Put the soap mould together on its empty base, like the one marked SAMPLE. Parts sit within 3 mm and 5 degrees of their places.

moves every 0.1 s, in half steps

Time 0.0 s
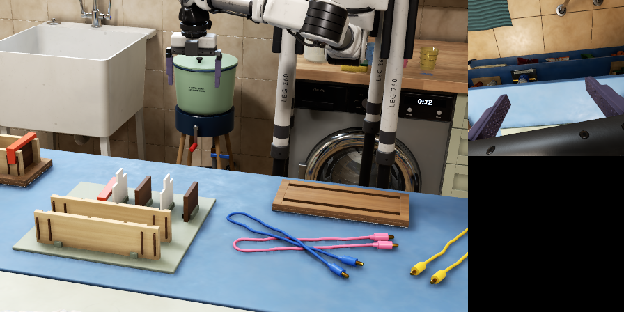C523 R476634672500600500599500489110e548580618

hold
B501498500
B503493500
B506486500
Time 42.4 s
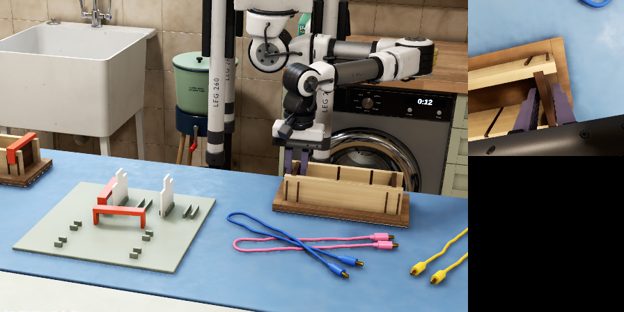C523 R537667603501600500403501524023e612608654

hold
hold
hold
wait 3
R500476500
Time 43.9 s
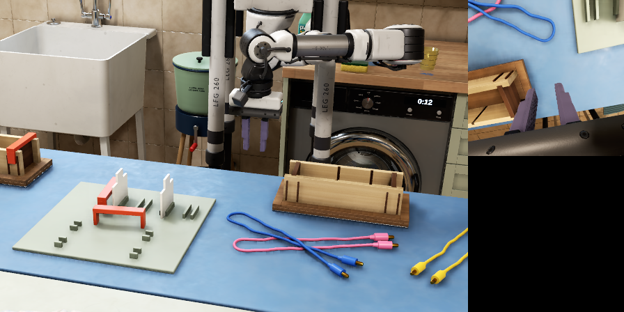C523 R510648600501600500403501524027e597595631

R395494486
R394496488
R394496488
R395500486
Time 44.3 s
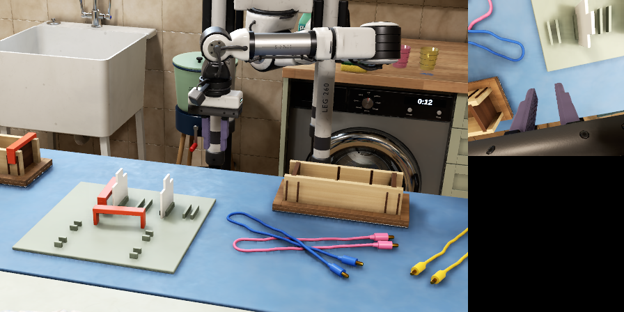C523 R488647597501600500403501524027e579590614

R395500486e404498437
R395502486
R394502488
R395504486
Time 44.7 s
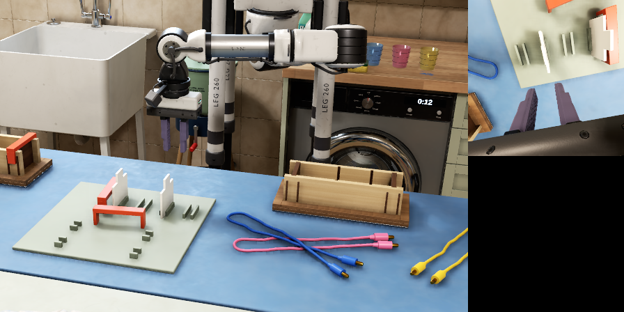C523 R465647595501600500403501524027e558589602

R393506485
R393508485500502502500
R396512488
R414518490
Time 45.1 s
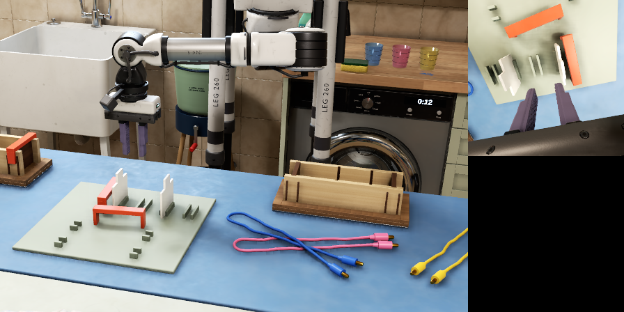C523 R444649593500600500403500524027e537590596

R436524492
R466526496
R488524498
R500516500
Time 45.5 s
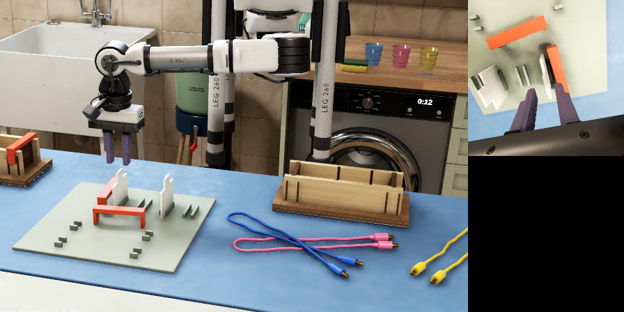C523 R437654592500600499403500524027e528592595

R500506500500500500500
R500500500
hold
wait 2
R500520500
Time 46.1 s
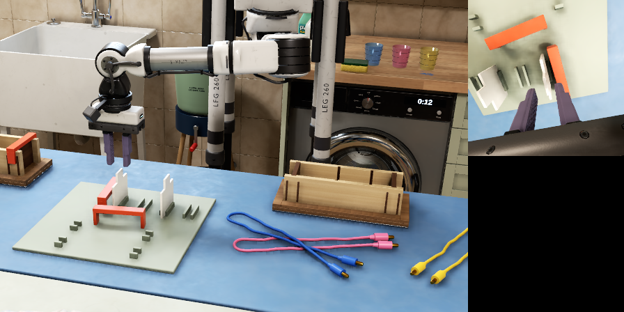C523 R437655592500600499403500524027e528593595

R500540500
R500544500
R500534500500500500473
R500522500
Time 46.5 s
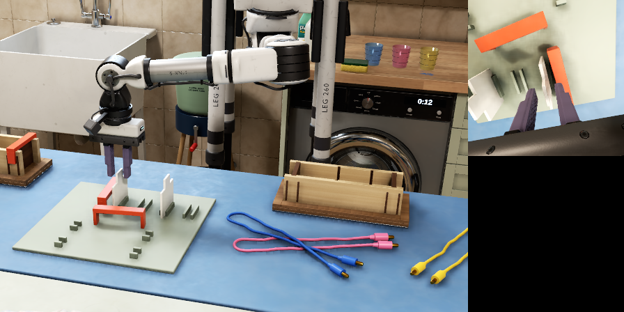C523 R437662592500600500403500524027e528596594

R500514500
hold
hold
R500504500
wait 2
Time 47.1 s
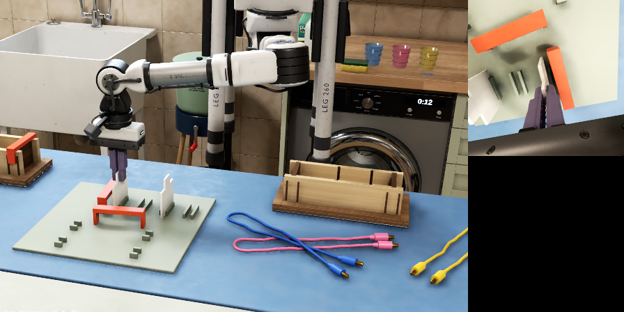C523 R437664592500600500403500524004e527597594

R500478500
R504450499e507482503
R523420498
R545410500
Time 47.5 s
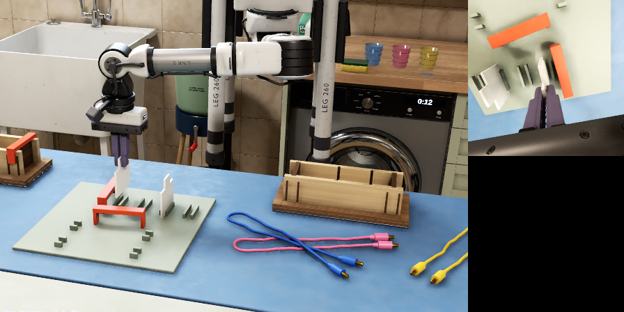C523 R440652592500600499403500524004e530594595

R569416501
R589432503
R604450502
R610462501
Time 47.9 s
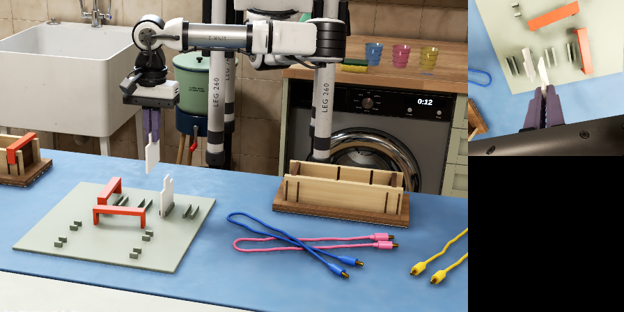C523 R459639592500600499403500524004e547586599

R612474501
R613480504e603504544
R615484504e602510550
R616488502e599514556
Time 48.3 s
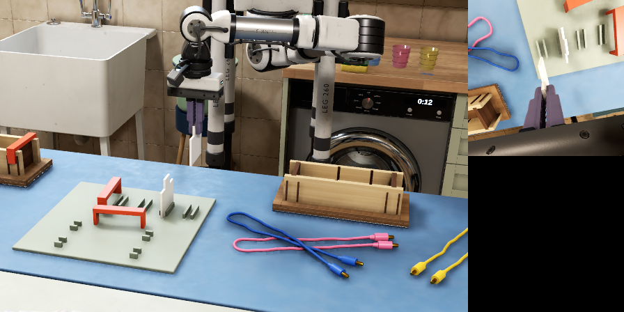C523 R483635592500600500403500524004e569586608

R616492502
R613496504
R613498504
R614498502
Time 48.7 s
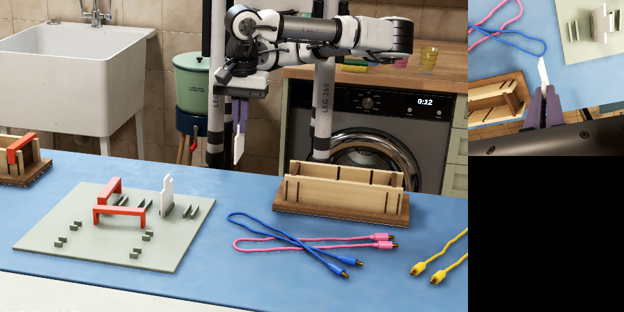C523 R506634592500600500403500524004e588589622

R616500502
R615500504e567496596
R614500502e558490599
R614500502
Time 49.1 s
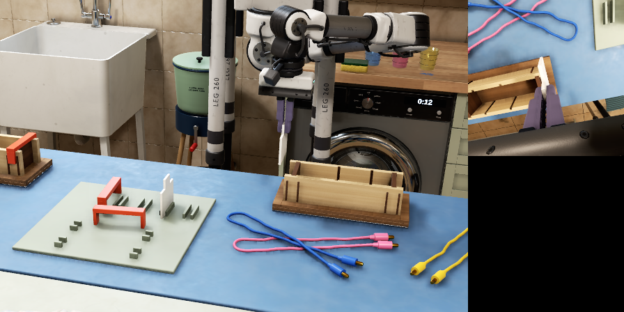C523 R531634592500600500403500524004e603590641

R614504502e543504594
R614504502e533490594
R613504504e526498587
R613506504
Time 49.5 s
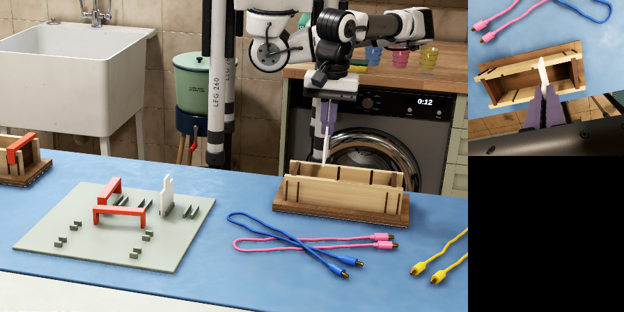C523 R554635592500600500403500524004e611591659

R614512502
R610514501e509492567
R591520501e504484554
R569524503
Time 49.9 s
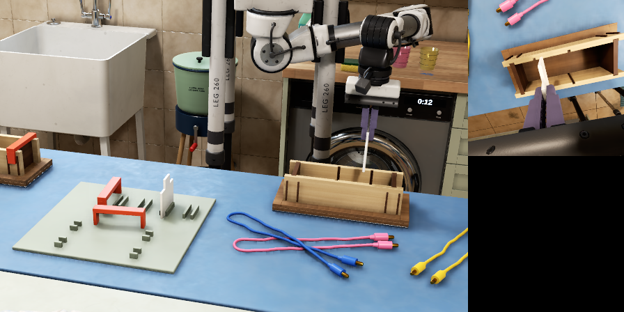C523 R575639592500600500403500524004e614591673

R536530501
R513526498500498500500
R500516500
R498506500
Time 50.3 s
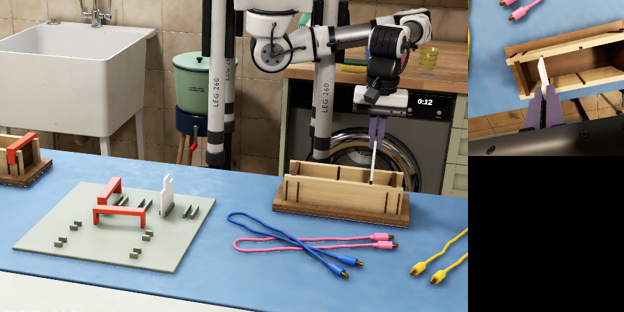C523 R579643592500600500403500524004e614594675

hold
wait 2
R500502500
R500504500
R500508500
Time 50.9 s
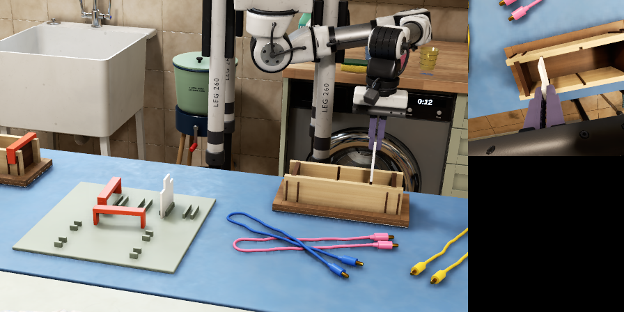C523 R579644592500600500403500524004e614594675

R500510500
R500512500
R500512500
R500512500
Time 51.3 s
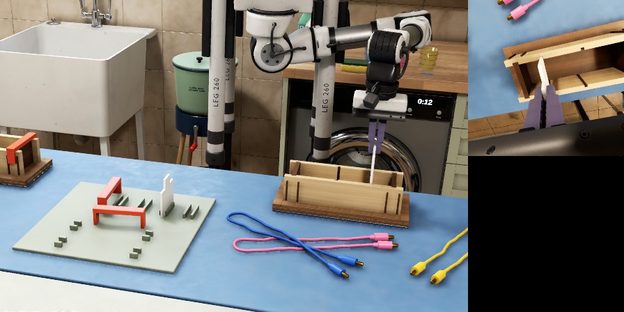C523 R579646592500600500403500524004e615596675

R500512500
R500512500
R500512500
R500512500
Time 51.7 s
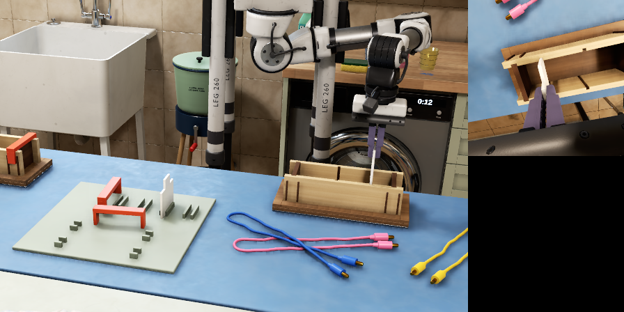C523 R579648592500600500403500524004e615597675

R500512500
R500512500
R500512500
R500510500
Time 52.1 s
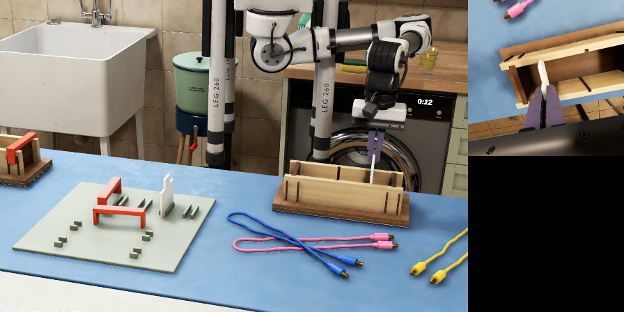C523 R579651592500600500403500524004e615598675

R500510500
R500512500
R500512500
R500512500
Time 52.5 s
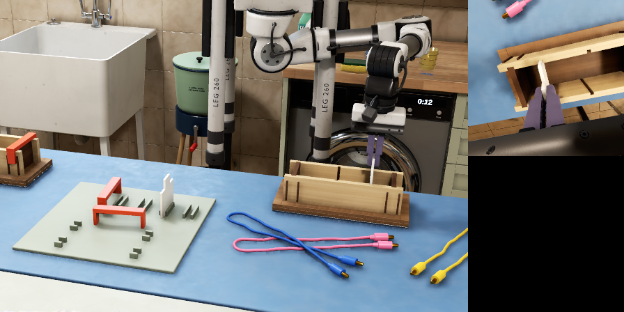C523 R579653592500600500403500524004e615599675

R500512500
R500512500
R500512500
R500512500
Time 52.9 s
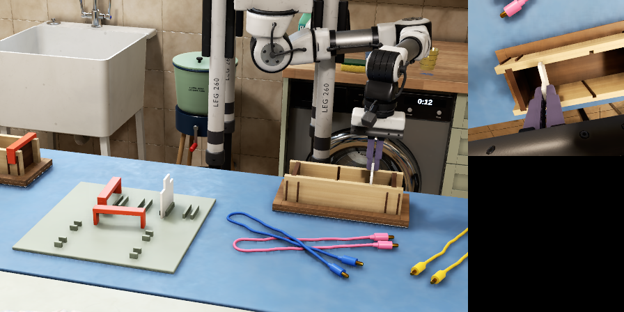C523 R579656592500600500403500524004e615600675

R500512500
R500510500
R500510500
R500512500
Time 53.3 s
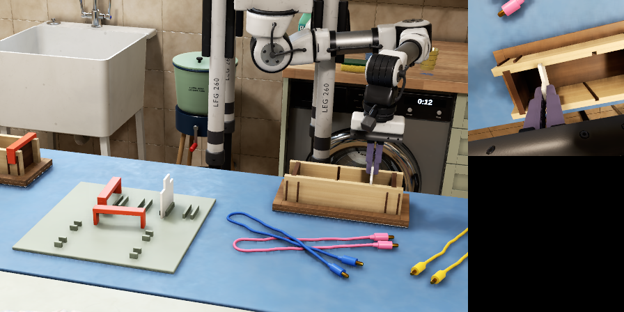C523 R579658592500600500403500524004e615601675

R500512500
R500510500500502500514
R500508500
R500506500500500500500
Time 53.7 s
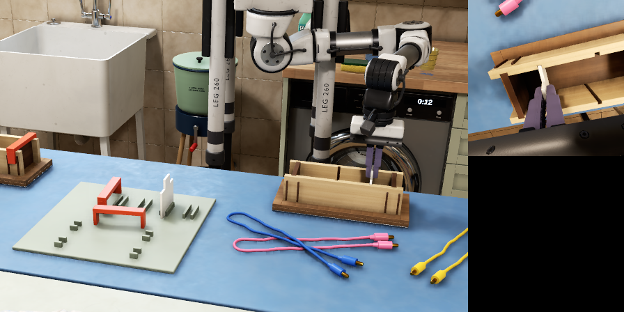C523 R579661592500600500403500524008e616602675

hold
hold
hold
hold
hold
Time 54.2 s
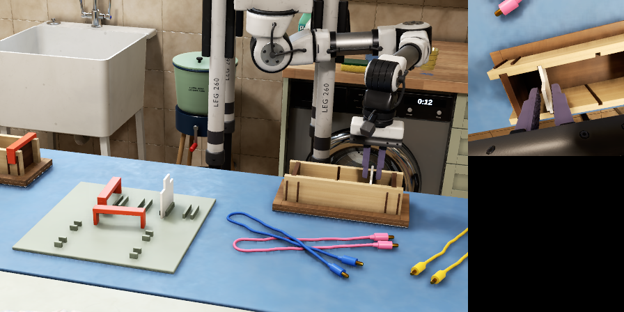C523 R579661592500600500403500524018e616603675

R500476500
R496452501500500500509
R470438498
R440440495
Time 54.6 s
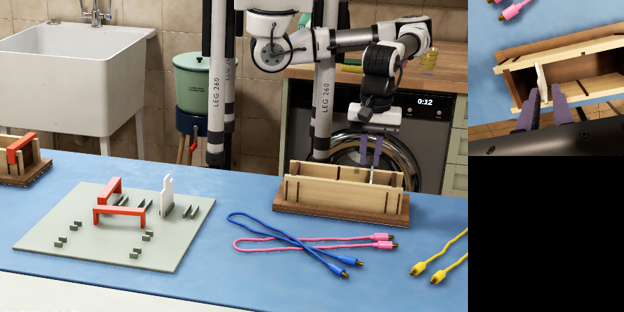C523 R575651592500600500403500524018e615598674

R414454492
R400470493
R392482491
R392488491
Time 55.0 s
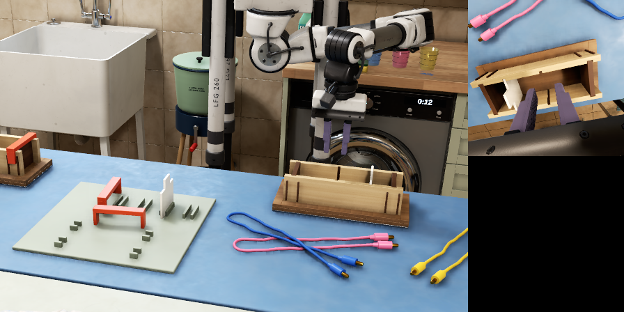C523 R554645591500600500403500524027e612592662

R392494491500500500500
R394496492e469486419
R394496492e461488415
R392498491
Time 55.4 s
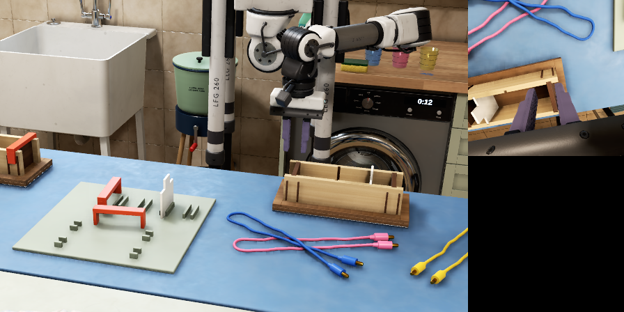C523 R531644589501600500403501524027e605588646

R392500491
R392500491
R392500491
R392502489
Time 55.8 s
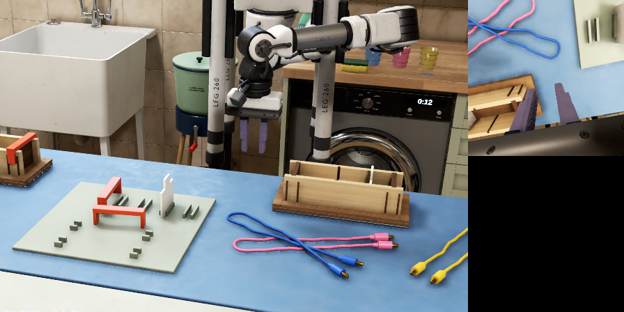C523 R508644588501600500403501524027e592584628

R394504490
R394504492
R392506491
R392510491
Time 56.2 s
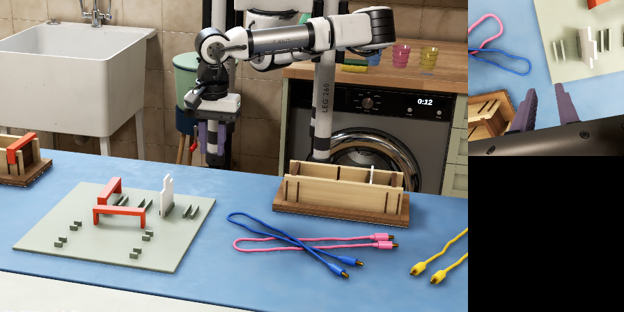C523 R486645586501600500403501524027e575582613

R394514492e409508442
R398520492e412514448
R416528492
R440532495
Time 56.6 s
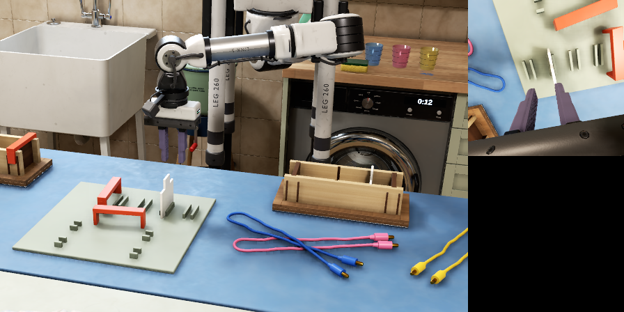C523 R467650585501600500403501524027e556584603

R470532498
R490526500
R500516500
hold
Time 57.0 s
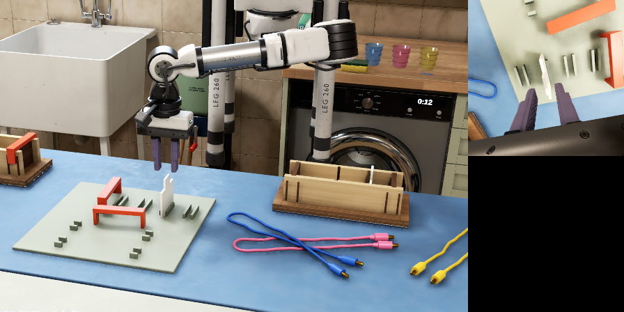C523 R464655585500600500403500524027e553587601

hold
hold
hold
R500520498
R500540498
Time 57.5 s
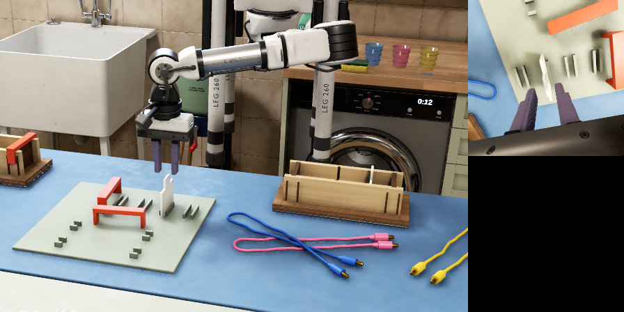C523 R464657585500600500403500524027e553587601

R500544500
R498534500500500500473
R500522500
R500514500
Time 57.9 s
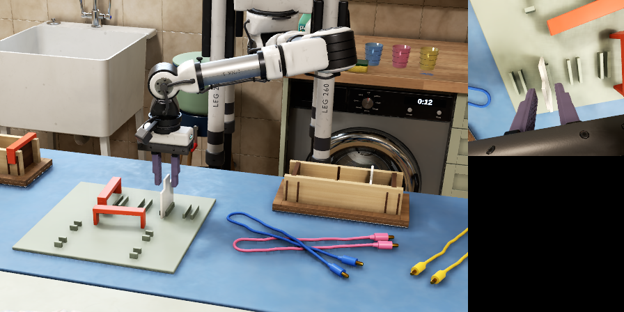C523 R464664585500600500403501524027e552591600

hold
hold
hold
hold
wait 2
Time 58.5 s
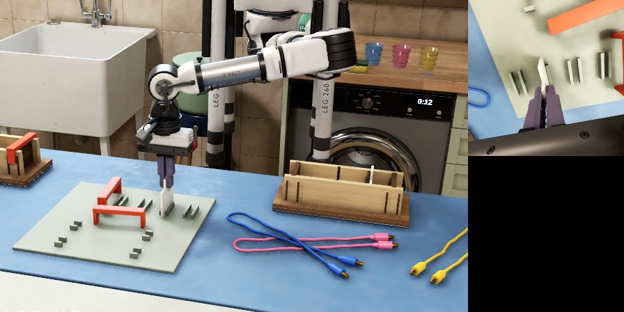C523 R464664585500600500403500524004e552591600

R500478500
R502452500
R516424501
R536412505
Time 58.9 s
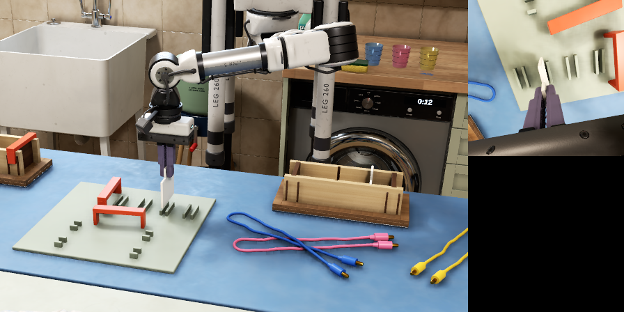C523 R465656585500600500403500524004e554587601

R560418507
R579434511
R593452512500500500500
R599466513e587496556
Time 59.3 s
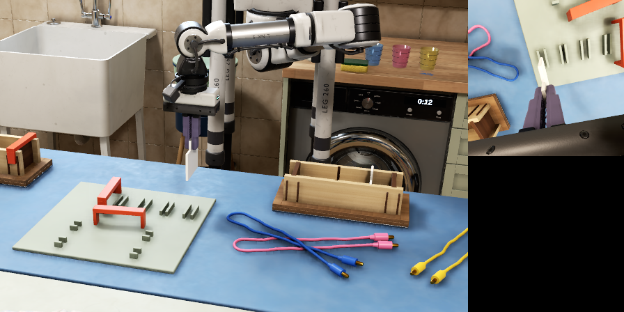C523 R480641587500600499403500524004e568580610

R603476516
R603484516
R605490514
R605494514
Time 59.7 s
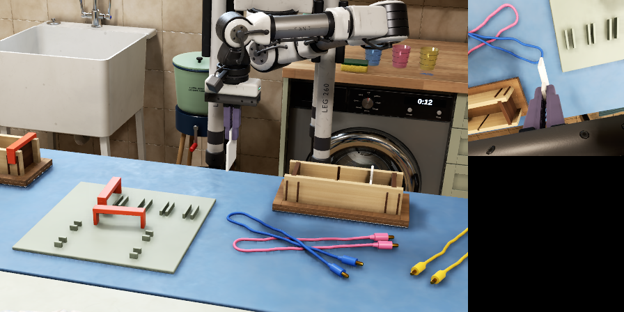C523 R502637589500600499403500524004e586581624

R605498514
R605500516
R605500516
R605500514
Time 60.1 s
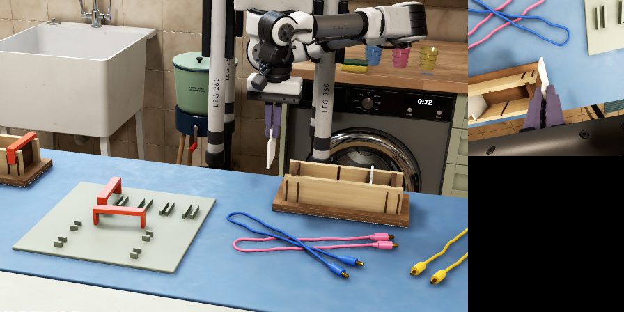C523 R524637592500600500403500524004e601585641

R605502514
R605504514
R605506514
R601508513e528530577
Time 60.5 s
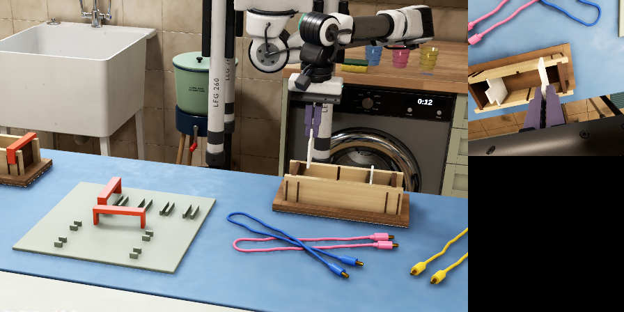C523 R546638595500600500403500524004e610590659

R585514512e520528563
R564520508e514524545
R534524504e508518524
R512522502e503514507
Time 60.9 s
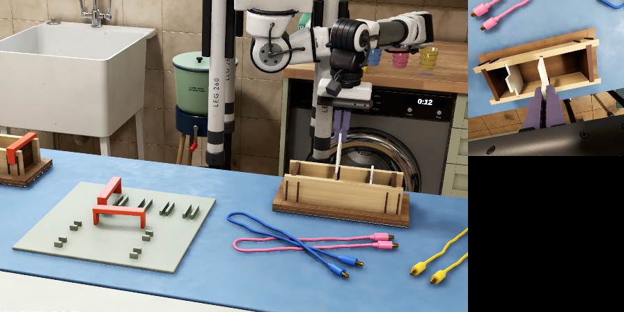C523 R560641597500600500403500524004e614595669

R500514500
hold
hold
hold
R500502500
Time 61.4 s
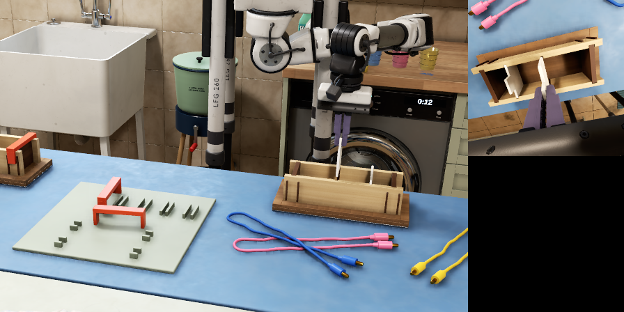C523 R560643597500600500403500524004e614596669

R500504500
R500506500
R500510500
R500512500
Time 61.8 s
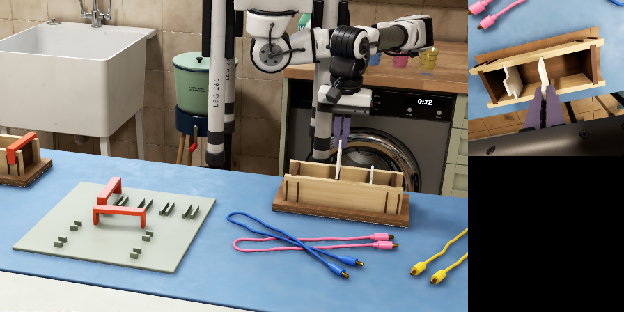C523 R560645597500600500403500524004e614597669

R500512500
R500510500
R500512500
R500512500
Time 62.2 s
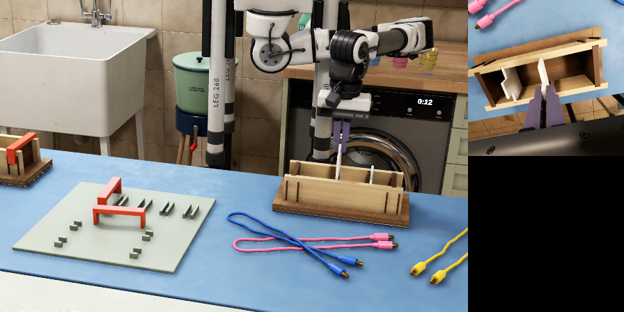C523 R560648597500600500403500524004e614598669

R500512500
R500512500
R500512500
R500510500
